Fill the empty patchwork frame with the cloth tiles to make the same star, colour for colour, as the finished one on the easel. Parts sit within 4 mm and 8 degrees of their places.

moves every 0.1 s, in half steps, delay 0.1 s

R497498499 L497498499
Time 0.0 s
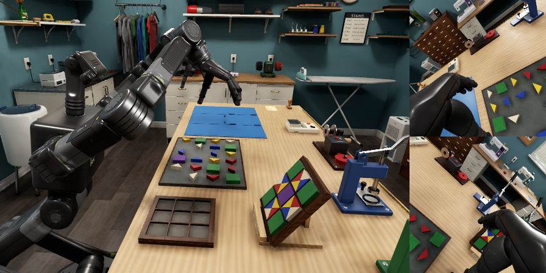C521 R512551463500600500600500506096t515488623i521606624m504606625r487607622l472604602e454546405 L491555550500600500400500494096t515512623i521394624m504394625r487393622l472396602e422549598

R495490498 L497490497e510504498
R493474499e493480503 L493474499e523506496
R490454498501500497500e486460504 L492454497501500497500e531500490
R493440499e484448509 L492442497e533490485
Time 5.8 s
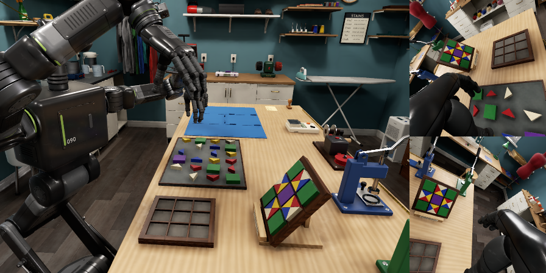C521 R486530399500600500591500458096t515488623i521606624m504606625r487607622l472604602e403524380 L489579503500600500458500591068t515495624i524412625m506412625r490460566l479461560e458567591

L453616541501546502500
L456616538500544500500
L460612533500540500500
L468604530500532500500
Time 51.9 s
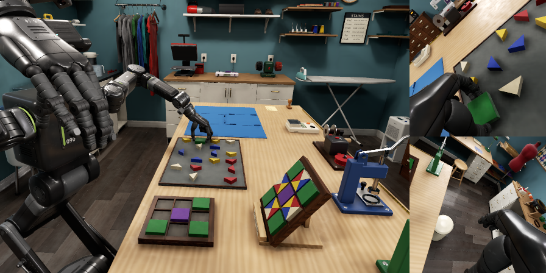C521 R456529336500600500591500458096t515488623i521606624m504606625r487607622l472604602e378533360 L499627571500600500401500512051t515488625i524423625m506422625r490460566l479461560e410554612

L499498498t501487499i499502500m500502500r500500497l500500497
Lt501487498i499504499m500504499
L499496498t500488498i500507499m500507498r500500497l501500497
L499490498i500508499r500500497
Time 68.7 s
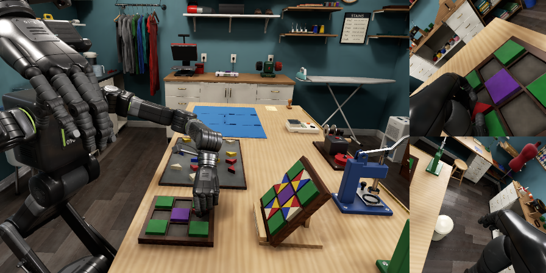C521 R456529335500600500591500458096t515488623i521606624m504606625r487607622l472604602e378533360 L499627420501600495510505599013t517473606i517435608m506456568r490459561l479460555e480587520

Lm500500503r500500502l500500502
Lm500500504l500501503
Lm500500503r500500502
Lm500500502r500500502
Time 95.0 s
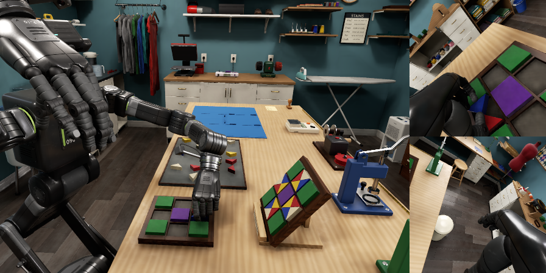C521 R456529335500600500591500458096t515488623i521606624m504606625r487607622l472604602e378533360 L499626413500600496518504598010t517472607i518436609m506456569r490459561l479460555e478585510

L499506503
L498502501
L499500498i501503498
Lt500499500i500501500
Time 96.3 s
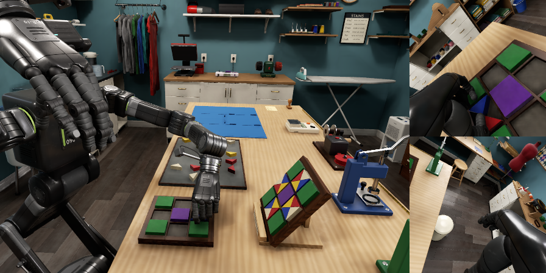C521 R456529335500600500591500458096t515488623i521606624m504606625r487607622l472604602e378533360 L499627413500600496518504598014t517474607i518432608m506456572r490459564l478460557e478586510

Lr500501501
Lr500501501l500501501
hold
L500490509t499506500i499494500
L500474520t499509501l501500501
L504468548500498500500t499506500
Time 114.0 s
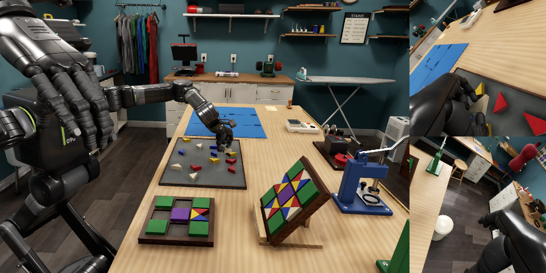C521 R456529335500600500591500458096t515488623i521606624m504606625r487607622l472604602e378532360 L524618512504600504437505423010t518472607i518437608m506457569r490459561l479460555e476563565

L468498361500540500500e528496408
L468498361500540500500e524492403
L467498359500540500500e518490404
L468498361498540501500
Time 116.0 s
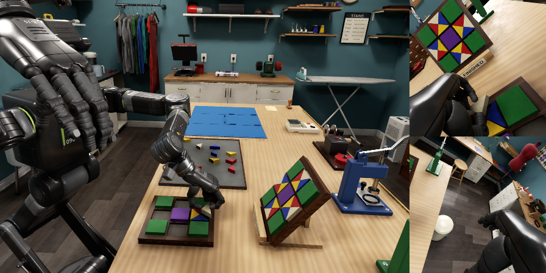C521 R456529335500600500591500458096t515488623i521606624m504606625r487607622l472604602e378533360 L503622416505600500400505505010t518472607i518437608m506457569r490459561l479460555e476566498

L501494508491516513500
L501496508491516513500
L501502506493510510500
L499510503
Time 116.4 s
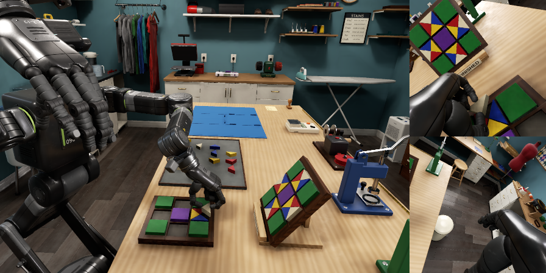C521 R456529335500600500591500458096t515488623i521606624m504606625r487607622l472604602e378533360 L504622417497600494401497515010t518472607i518437608m506457569r490459561l479460555e478566503

L498516501
L498516501
L495510502
L491506504
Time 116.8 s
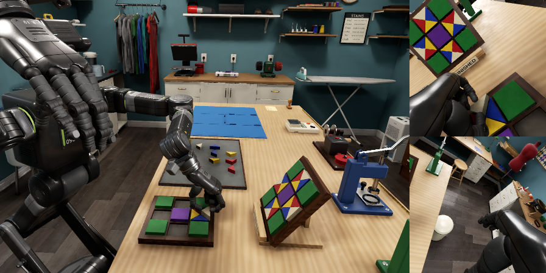C521 R456530335500600500591500458096t515488623i521606624m504606625r487607622l472604602e378533360 L503625417495600494401496516010t518472607i518437608m506457569r490459561l479460555e478568504

L491504504
L495504502
L497504503
L499506503
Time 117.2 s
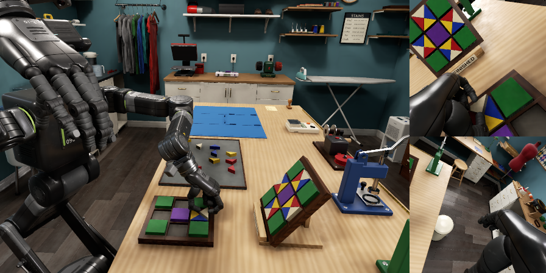C521 R456529335500600500591500458096t515488623i521606624m504606625r487607622l472604602e378533360 L502626417495600494401496516010t518472607i518437608m506457569r490459561l479460555e478569504

hold
L501502502t499499499
Li500501500
L502498504t500501500i500499500
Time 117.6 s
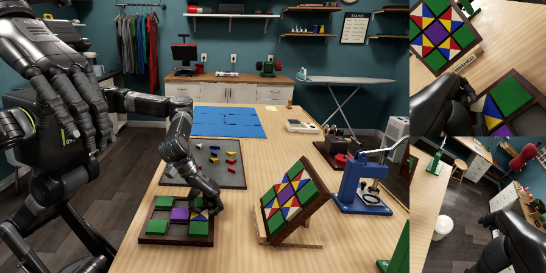C521 R456529335500600500591500458096t515488623i521606624m504606625r487607622l472604602e378533360 L502627417495600494401496516010t517472607i518436608m506457569r490459561l479460555e478570504

Lt500502500
Lt500503500i500498500
Lt500501500i499496500m500500502r500500502l500500501
Lm500500504l500500502
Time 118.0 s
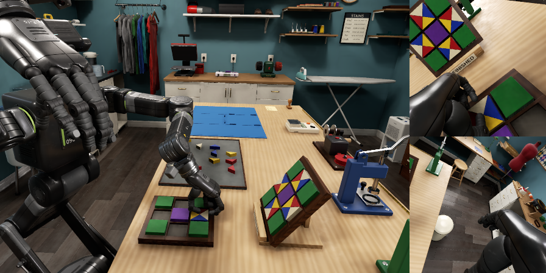C521 R456529335500600500591500458096t515488623i521606624m504606625r487607622l472604602e378533360 L503627417495600494401496516014t517474607i517435608m506457569r490459561l479460555e478570504

Lm500500504r500500502
Lm500500503r500500502l500500502
Lr500500502
Lm500500501
Lr500501501l500501501
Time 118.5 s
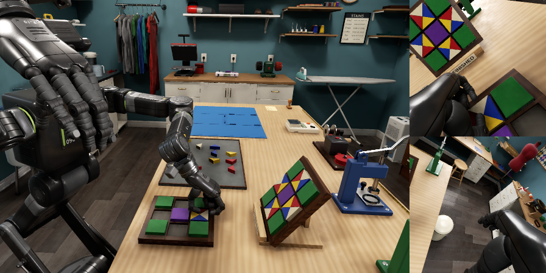C521 R456529335500600500591500458096t515488623i521606624m504606625r487607622l472604602e378533360 L503627417495600494401496516015t517474607i517432608m506457574r490459565l478460558e478570504

Lr500501501
hold
L501490506500498500500t499505500i499495499r500500501l501500501
L504474518500492500500t499506499i499494499
L512468545500476500500t499505500e507478521
L523478584501454497500e512480536
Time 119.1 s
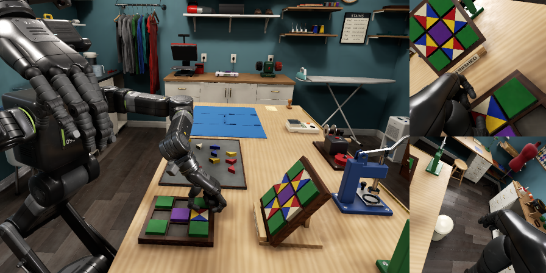C521 R456530335500600500591500458096t515488623i521606624m504606625r487607622l472604602e378533360 L503624419495600494401496512022t516479606i516427607m506457574r490460566l479461560e479569505

L532490615503438497500t500501500e514490551
L540498631503428497500e514498555
L542498635504426498500e512502556
L541500638504424498500e510504557
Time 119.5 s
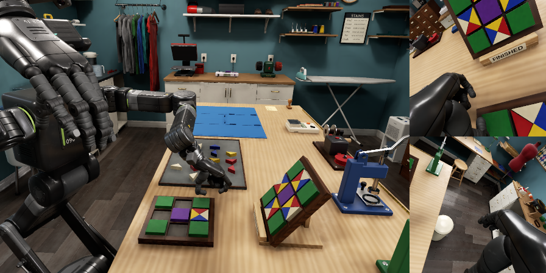C521 R456529335500600500591500458096t515488623i521606624m504606625r487607622l472604602e378532360 L510623440500600494404498472024t516480606i516426607m506457574r490460566l479461560e481566514

L541498638506424499500e508504556
L541500638506424499500e506488548
L542500637507424501500e503460540
L542498637504422500500e499440538
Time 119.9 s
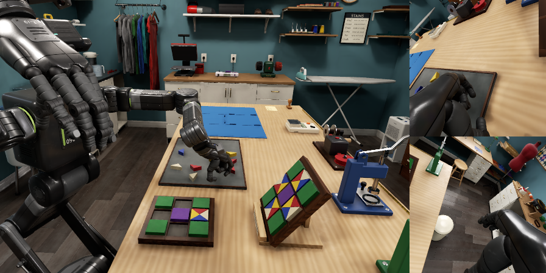C521 R456529335500600500591500458096t515488623i521606624m504606625r487607622l472604602e378533359 L518623465503600497429500430024t516480606i516426607m506457574r490460566l479461560e483566525

L542496637504422500500e497444537
L542496637505424502500e496460535
L542498635505426502500e498484534
L541496629505428502500e500506533
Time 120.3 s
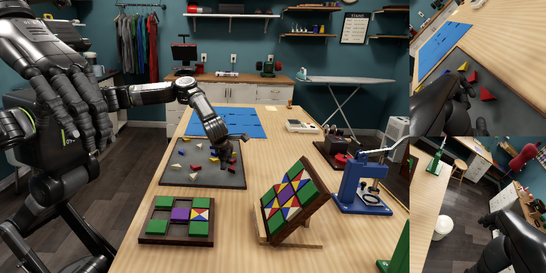C521 R456530335500600500591500458096t515488623i521606624m504606625r487607622l472604602e378533359 L526623491503600502472502404024t516480606i516426607m506457574r490460566l479461560e483557533

L533504612503438503500e500514529
L525514583503454503500e499520518
L513516549501474502500
hold
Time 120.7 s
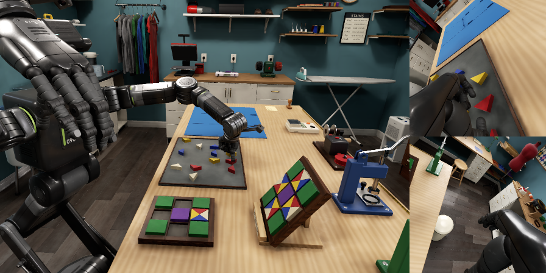C521 R456529335500600500591500458096t515488623i521606624m504606625r487607622l472604602e378533359 L532624510500600504509504400024t516480606i516426607m506457574r490460566l479461560e482558538

hold
hold
L498498501
hold
hold
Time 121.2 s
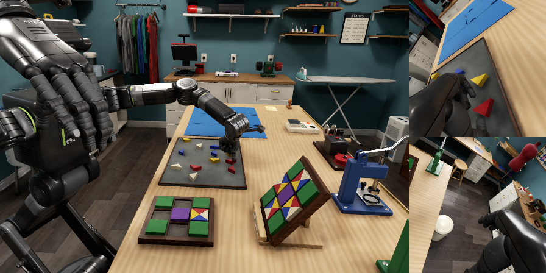C521 R456529335500600500591500458096t515488623i521606624m504606625r487607622l472604602e378533360 L532625512499600504511504401024t516480606i516426607m506457574r490460566l479461560e483559539

hold
hold
L497498499
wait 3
L499508503
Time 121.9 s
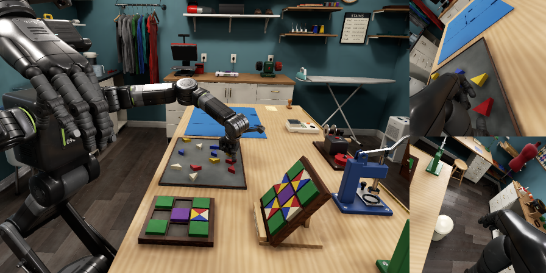C521 R456529335500600500591500458096t515488623i521606624m504606625r487607622l472604602e378533360 L532625511499600504511504401024t516480606i516426607m506457574r490460566l479461560e483559539

L500516504502502499500
L500520504
L499518503t500498500i500502500
L498514501t500499500r500500499l500500499
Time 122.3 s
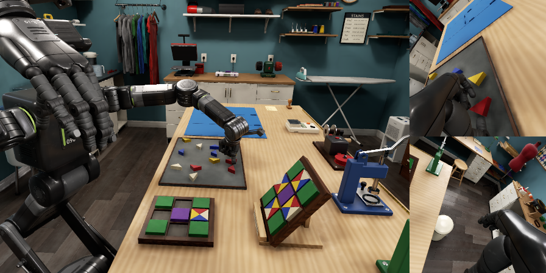C521 R456529335500600500591500458096t515488623i521606624m504606625r487607622l472604602e378533360 L532628512500600505510505401024t516480606i516426607m506457574r490460566l479461560e483561538

L498510501r500500499l500501500
Lt501496500i501505500r500501500
Lt501496500r500500501
Lt501496500i501505500
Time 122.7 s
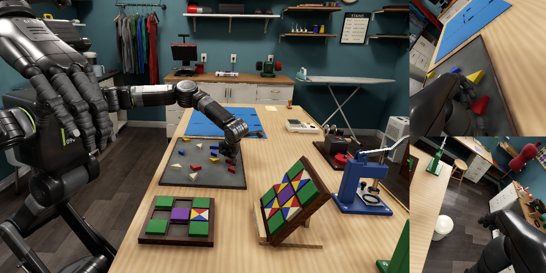C521 R456529335500600500591500458096t515488623i521606624m504606625r487607622l472604602e378533360 L532630512500600505510505401019t517478606i517430607m506457574r490460566l479461560e483562538

Lt500497500i500505500
Li500505500
Lt500497500i500505500
Lt501497500i501505500
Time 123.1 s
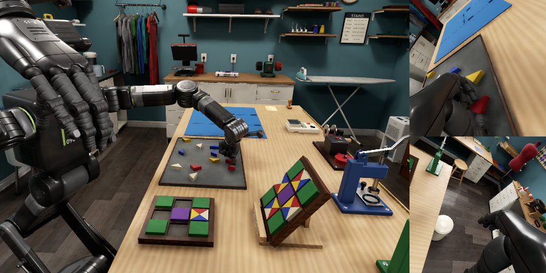C521 R456529335500600500591500458096t515488623i521606624m504606625r487607622l472604602e378533360 L532630511500600505510505401012t517474606i518436608m506457574r490460567l479461560e483562538

Lt501499500i500501500
Lt500499499i500502499m500500499r500500498l500499499
Lm500500497r500500497l501499498
L499498503r500500497l501500497
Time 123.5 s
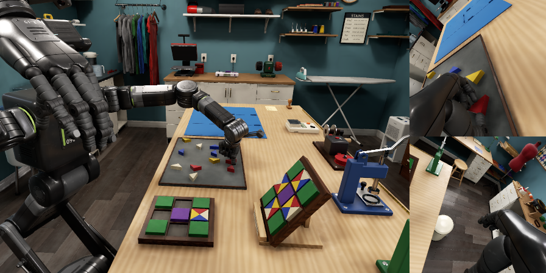C521 R456529335500600500591500458096t515488623i521606624m504606625r487607622l472604602e378533360 L532630511500600505510505401011t517473606i518437608m506457573r490460565l479461559e483562538

L499492503m500500497r500500497l500500497
L498474501
L494456492500504500500
L480444461500518500500m500500498r500499498l500499499e495456489
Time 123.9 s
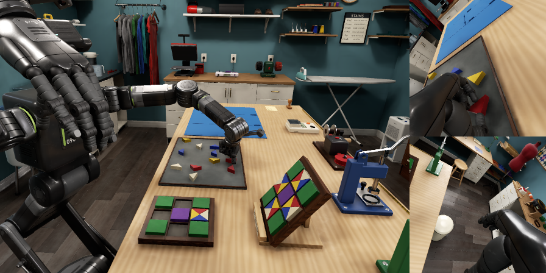C521 R456529335500600500591500458096t515488623i521606624m504606625r487607622l472604602e378533360 L532627511500600505510505401011t517473606i518437608m507457570r490460562l479461556e483561538

L467444427500534500500e495444469
L454458394500548500500e494452457
L448476381500554500500e496472447
L443492374500558500500t500498500i501503499e496484438
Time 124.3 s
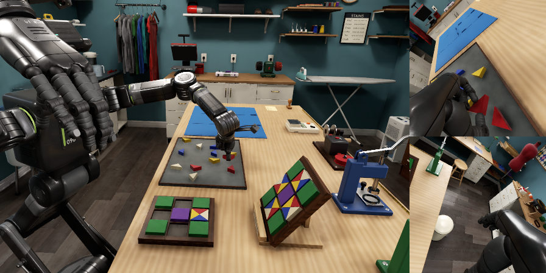C521 R456529335500600500591500458096t515488623i521606624m504606625r487607622l472604602e378533360 L526619497501600505487505401011t517473606i518437608m507457568r490459561l478460555e482552534

L445496374500558500500e494488433
L444498376498558501500e492490429
L446498375498558501500e488492426
L444498376498558501500
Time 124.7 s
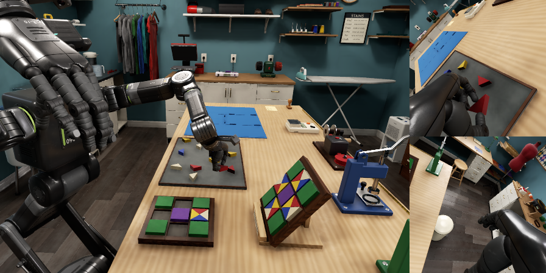C521 R456529335500600500591500458096t515488623i521606624m504606625r487607622l472604602e378533359 L516618472503600505451505413011t517473607i518437608m507457568r490459560l478460555e481550522

L446498377500558500500
L444500376500558500500
L446498375500558500500
L446498375498558501500
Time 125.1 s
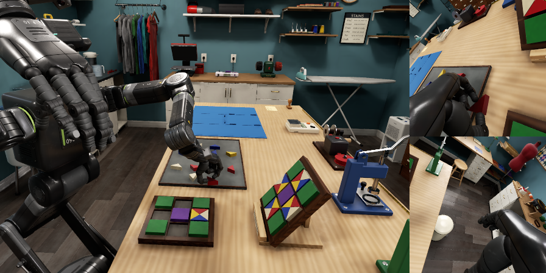C521 R456530335500600500591500458096t515488623i521606624m504606625r487607622l472604602e378533359 L506618448504600504422506438011t517473607i518437608m507457568r490459560l478460555e478549508

L446498375498558501500
L445500378498558501500
L445498378498558501500e471526436
L446500382498556501500e475552441
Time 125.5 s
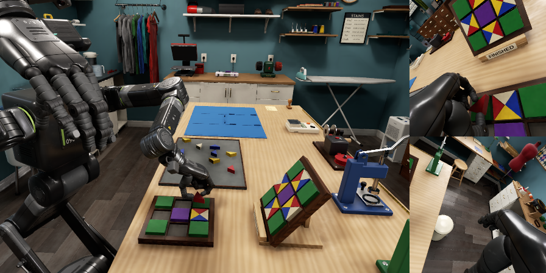C521 R456529335500600500591500458096t515488623i521606624m504606625r487607622l472604602e378532359 L495618424504600502404505472011t517473607i518437608m507457568r490459560l478460555e473551494

L451504388498552501500e475566445
L465516419497538499500e480566456
L479522450497524499500e486554474
L490520483e494538487
